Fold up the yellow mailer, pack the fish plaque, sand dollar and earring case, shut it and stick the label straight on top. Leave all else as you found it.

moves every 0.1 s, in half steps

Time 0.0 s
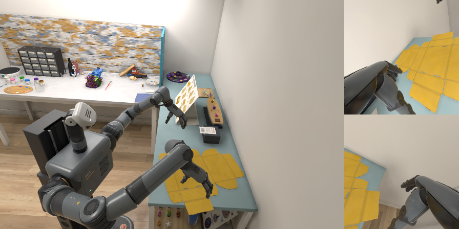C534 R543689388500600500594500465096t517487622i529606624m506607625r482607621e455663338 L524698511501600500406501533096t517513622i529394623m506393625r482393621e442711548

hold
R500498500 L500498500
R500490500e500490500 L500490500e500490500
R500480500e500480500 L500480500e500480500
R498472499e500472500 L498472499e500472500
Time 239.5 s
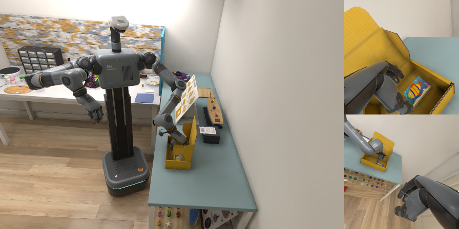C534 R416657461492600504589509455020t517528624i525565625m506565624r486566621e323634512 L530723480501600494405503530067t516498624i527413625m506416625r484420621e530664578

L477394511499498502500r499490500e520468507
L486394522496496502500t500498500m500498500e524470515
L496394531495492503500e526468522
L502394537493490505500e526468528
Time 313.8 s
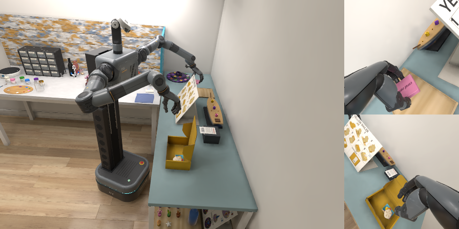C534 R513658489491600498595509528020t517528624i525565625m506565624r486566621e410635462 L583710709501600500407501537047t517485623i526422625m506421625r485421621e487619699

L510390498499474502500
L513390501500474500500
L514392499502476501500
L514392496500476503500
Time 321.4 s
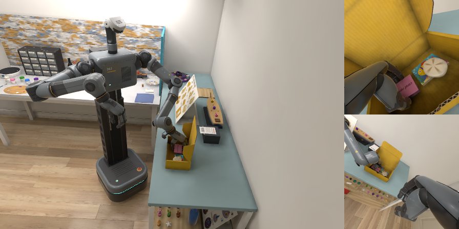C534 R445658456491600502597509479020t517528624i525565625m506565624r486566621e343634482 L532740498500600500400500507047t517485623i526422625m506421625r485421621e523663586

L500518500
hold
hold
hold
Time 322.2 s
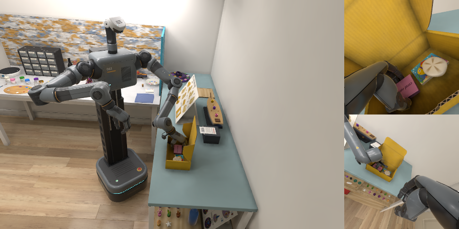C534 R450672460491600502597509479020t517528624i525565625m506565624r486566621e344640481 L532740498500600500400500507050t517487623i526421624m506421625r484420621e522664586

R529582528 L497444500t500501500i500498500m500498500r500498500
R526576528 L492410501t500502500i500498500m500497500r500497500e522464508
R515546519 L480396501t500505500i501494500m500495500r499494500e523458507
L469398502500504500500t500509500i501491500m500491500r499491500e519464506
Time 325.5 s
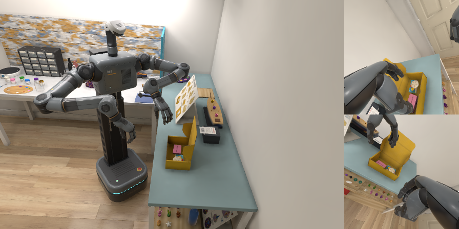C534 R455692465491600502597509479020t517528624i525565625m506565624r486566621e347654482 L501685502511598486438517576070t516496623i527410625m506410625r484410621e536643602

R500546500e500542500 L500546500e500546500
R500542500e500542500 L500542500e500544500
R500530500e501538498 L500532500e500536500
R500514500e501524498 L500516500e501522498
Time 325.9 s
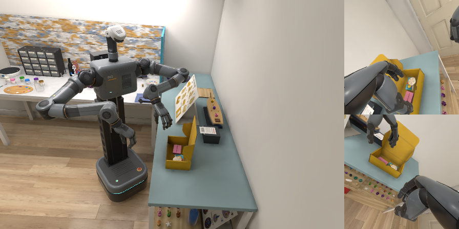C534 R455701464491600502597509479020t517528624i525565625m506565624r486566621e347663482 L501694502511598486438517576070t516496623i527410625m506410625r484410621e535653602

hold
hold
hold
hold
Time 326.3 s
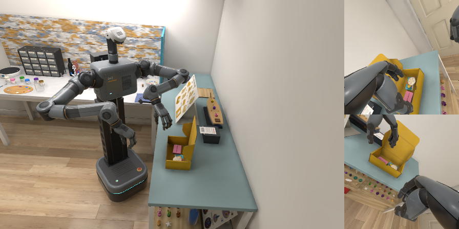C534 R455701464491600502597509479020t517528624i525565625m506565624r486566621e347664482 L501695502511598486438518576070t516496623i527410625m506410625r484410621e536653602

hold
B500500496
B500500488
B500500477
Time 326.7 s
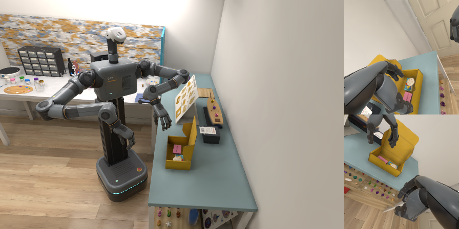C534 R452701464491600502597509477020t517528624i525565625m506565624r486566621e345664482 L499695500510598486440517578070t516496623i527410625m506410625r484410621e536653600

R497500500 B500500466
R496500499 B500500457
B500500449
L497500500 B500500442
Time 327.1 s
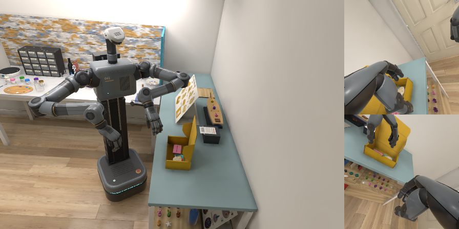C534 R433701459492600503593509464020t517528624i525565625m506565624r486566621e332664491 L485695488508598485451517585070t516496623i527410625m506410625r484410621e535653584

R497500500 L497500500 B500500436
B500500430
L498498499 B500500426
R500500500500502500500 B500500422
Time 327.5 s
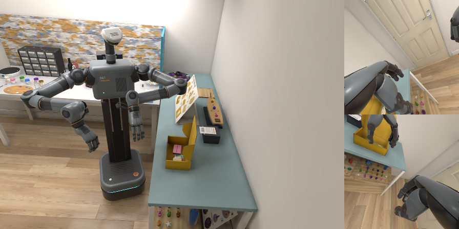C534 R403701456493600505583509444020t517528624i525565625m506565624r486566621e311663509 L460695474505598483470517594070t516496623i527410625m506410625r484410621e530654558

R500500500 B500500420
R499500502 L499500502 B500500419
B500500421
B500500423
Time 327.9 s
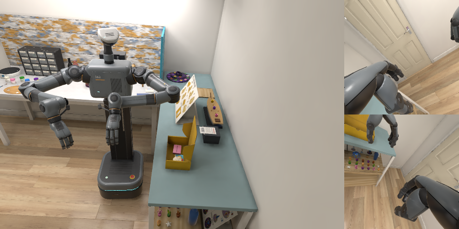C534 R369702461494600507566509426020t517528624i525565625m506565624r486566621e293663535 L428695465501598483494517598070t516496623i527410625m506410625r484410621e516654529

B500500427
B500500431
B500500437
R503500500 B500500444
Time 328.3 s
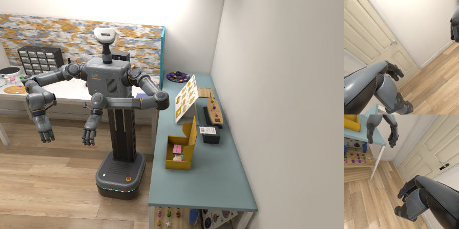C534 R345702471496600508552509415020t517528624i525565625m506565624r486566621e282664560 L404695463498598483512517598070t516496623i527410625m506410625r484410621e500654508

L503500500 B500500452
B500500461
B500500470
R503498500 L503500500 B500500480
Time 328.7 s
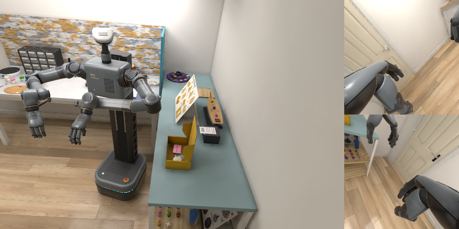C534 R328702480497600508540509409020t517528624i525565625m506565624r486566621e279664576 L386695465495598483525518595070t516496623i527410625m506410625r484410621e488654497

R503498500500498500500 B500500490
R504500498 L503500500 B502500498
B509500501
B519500501
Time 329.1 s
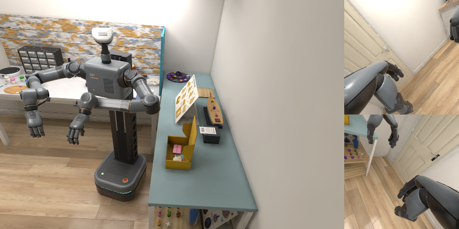C534 R328701480497600508540509409020t517528624i525565625m506565624r486566621e278664577 L385694464495598483526518595070t516496623i527410625m506410625r484410621e486654494

L500502494 B529500501
B538500501
B546500501
B553500500
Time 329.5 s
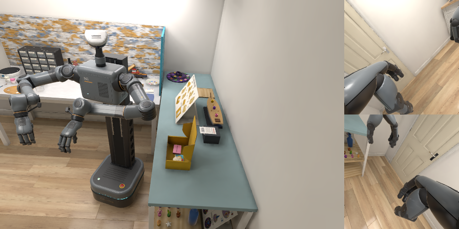C534 R323701464497600508540509409020t517528624i525565625m506565624r486566621e274664561 L381695448495598483525518595070t516496623i527410625m506410625r484410621e482653479

B558500500
B562500500
B565500500
B567500500
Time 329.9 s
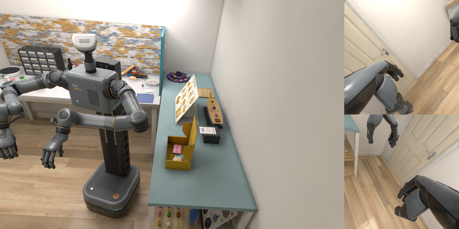C534 R314701434497600508540509409020t517528624i525565625m506565624r486566621e266664535 L372695419495598483525518595070t516496623i527410625m506410625r484410621e474653453

B567500500
L500500500 B565500500
B562500500
B558500500
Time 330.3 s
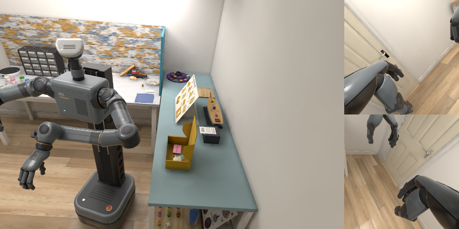C534 R306702407497600508540509409020t517528624i525565625m506565624r486566621e258664508 L364695391495598483525517595070t516496623i527410625m506410625r484410621e466653425

B553500500
B546500500
B538500500
B530500500
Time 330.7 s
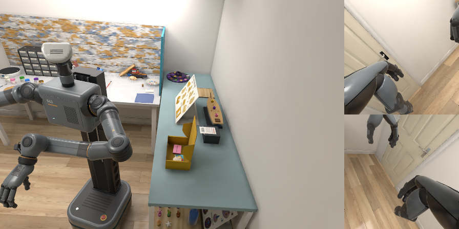C534 R301702388497600509540509409020t517528624i525565625m506565624r486566621e252664488 L358695373495599484525517595070t516496623i527410625m506410625r484410621e460653406

B520500500
B510500500
B503500501
B500500505
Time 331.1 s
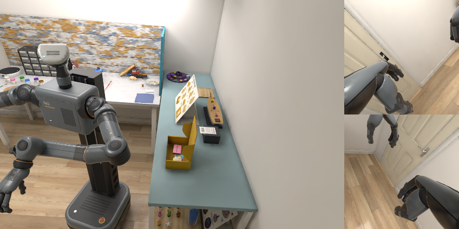C534 R300702385497600508540509409020t517528624i525565625m506565624r486566621e250664482 L357695369495598483525517595070t516496623i527410625m506410625r484410621e458653400

B500500511
B500500519
B500500525
R503500497 B500500531
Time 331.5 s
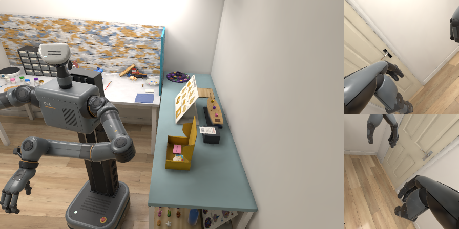C534 R307702380496600508545509411020t517528624i525565625m506565624r486566621e251664476 L365695368496598483520517597070t516496623i527410625m506410625r484410621e463653404

L504500501 B500500536
B500500541
B500500546
B500500551
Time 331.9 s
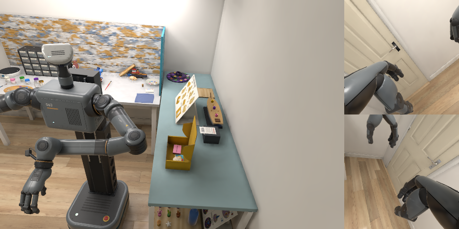C534 R323701372495600507557509418020t517528624i525565625m506565624r486566621e255664460 L383695368498598483507518598070t516496623i527410625m506410625r484410621e475653416

R501500498 B500500556
B500500561
B500500565
L502498501 B500500568
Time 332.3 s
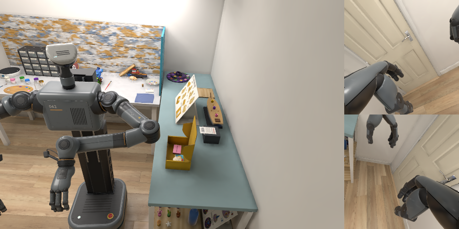C534 R349702364494600506571509430020t517528624i525565625m506565624r486566621e265664438 L408695371502598483488517598070t516496623i527410625m506410625r484410621e489653435

R502500501 B500500572
B500500575
L502500501 B500500578
B500500580
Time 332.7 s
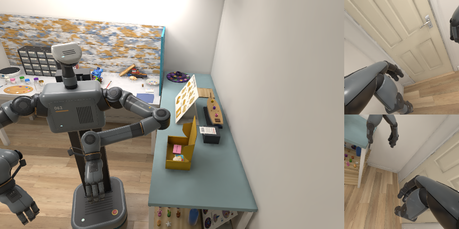C534 R381702361493600505585509448020t517528624i525565625m506565624r486566621e282664415 L437695381506598483466517592070t516496623i527410625m506410625r484410621e501653461

R502498501 B500500583
B500500584
B500500585
B500500585
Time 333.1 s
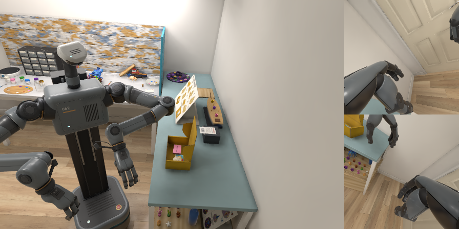C534 R417702366491600503595509472020t517528624i525565625m506565624r486566621e307664393 L466695400510598485444517581070t516496623i527410625m506410625r484410621e507653493

B500500586
B500500585
B500500584
B500500583
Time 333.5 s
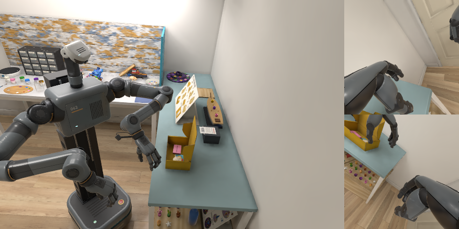C534 R446702378491600501599509494020t517528624i525565625m506565624r486566621e337664378 L486695422513598488427517566070t516496623i527410625m506410625r484410621e505653526

B500500581
B500500579
B500500577
B500500574
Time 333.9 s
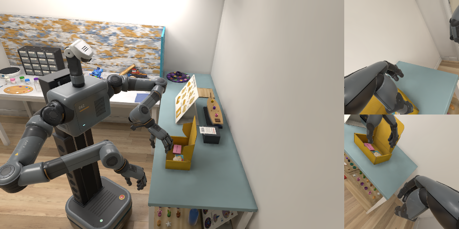C534 R477702401491600498597509521020t517528624i525565625m506565624r486566621e368664372 L503695454515598492412517544070t516496623i527410625m506410625r484410621e495653556

B500500570
B500500566
R498500499 B500500562
B500500557
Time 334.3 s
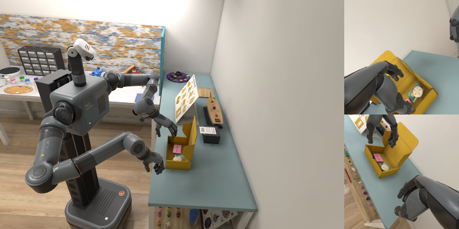C534 R495702422492600497591509539020t517528624i525565625m506565624r486566621e394664372 L510695480517598495405517526070t516496623i527410625m506410625r484410621e481653579

R498500499 L498500499 B500500553
B500500548
B500500543
R498500499 B500500537
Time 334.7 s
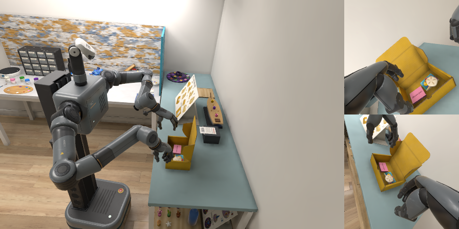C534 R505702439492600495585509552020t517528624i525565625m506565624r486566621e413664376 L512695499517598497402517512070t516496623i527410625m506410625r484410621e468653593

L500498497 B500500531
B500500525
B500500520
B500500514
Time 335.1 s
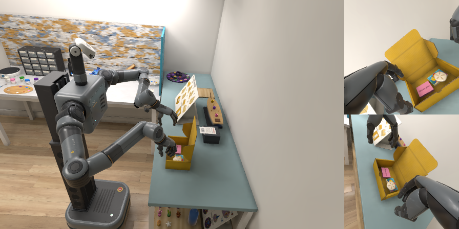C534 R509702449493600495581509558020t517528624i525565625m506565624r486566621e423664379 L512695508517598499402517505070t516496623i527410625m506410625r484410621e461653600

R498500499 B500500508
hold
L500500497
hold
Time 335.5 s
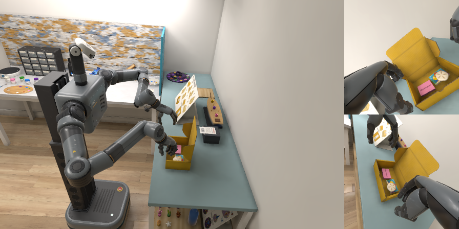C534 R509702450493600495580509559020t517528624i525565625m506565624r486566621e425664380 L511695509517598499402518504070t516496623i527410625m506410625r484410621e459654601

hold
hold
R504508501511494494500 L528470493t500497500i500502500m500502500r500503500
R508516499522486484500 L556442482500502500500t500491500i499508500m500507500r501508500
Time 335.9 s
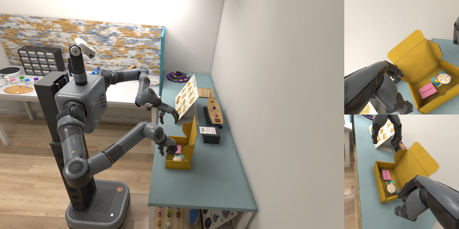C534 R510703450496600500578503562020t517528624i525565625m506565624r486566621e424664380 L516690508518598499402518504067t516495623i527412625m506411625r484412621e460653600

R512520495524484481500 L568432474t500487500i499513500m500512500r501513500
R511520494526484483500 L571434474500502500500t500488500i499512500m500512500r501511500
R511520496526484483500 L572440475500502500500t501496500i500502500m500501500r500505500e529468461
R511520499524484481500 L575444478t501485498i499508499m500503499r500503500
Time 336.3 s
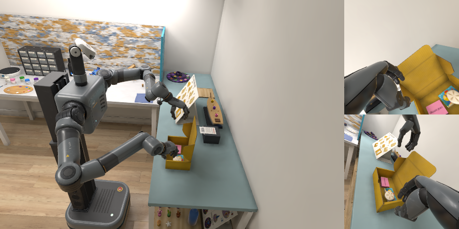C534 R513707450509598519569480570020t517528624i525565625m506565624r486566621e416669378 L531677502517599499402517506044t517483623i526423625m506421625r485423621e467647592

R513520501524484481500 L578448478t500499500i500502500m500503500
R514520499526484483500 L579452476t500493499i500506499m500505499
R513522498526484483500 L582456473498502499500t500505501i500498501m500502501
R511522496524484481500 L578458475
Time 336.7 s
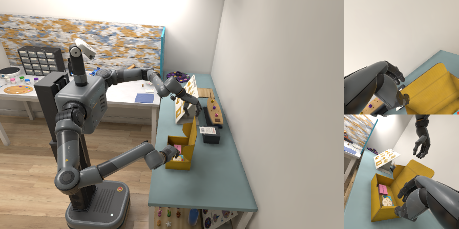C534 R515711450518591537558460572020t517528624i525565625m506565624r486566621e413677380 L547667497516599499402517506034t517477623i526428624m506425624r485425621e473642580

R513520498523484483500e496548526 L547474486
R513520498523484483500e502552534 L515492495
R511520499524484481500e507556541 L500500503
R513522501524484481500
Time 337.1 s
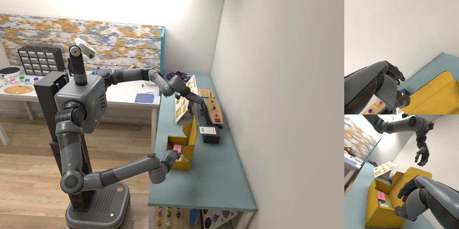C534 R519716450525578557540438568020t517528624i525565625m506565624r486566621e413689387 L553664495517599499402517506039t517481624i526425625m506425625r485425621e474640575

R514522499524484481500
R515524498526484483500
R514524496524484484500
R511520499522486484500
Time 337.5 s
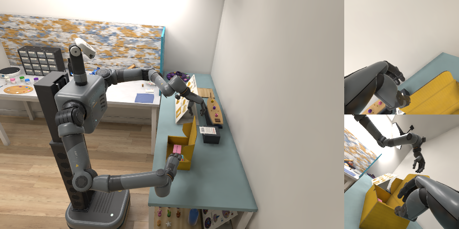C534 R522720450526562574523422558020t517528624i525565625m506565624r486566621e419698398 L553664495517598499402517506039t517481624i526425625m506425625r485425621e474640575

R507512501512492489500 L500498500
R502504501504496495500
hold
hold
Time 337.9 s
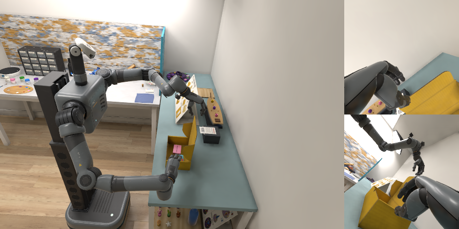C534 R522721451526558577518419555020t517528624i525565625m506565624r486566621e422700401 L553664495517598499402517506039t517481624i526425625m506425625r485425621e474640575

hold
hold
R502500501
R502500501
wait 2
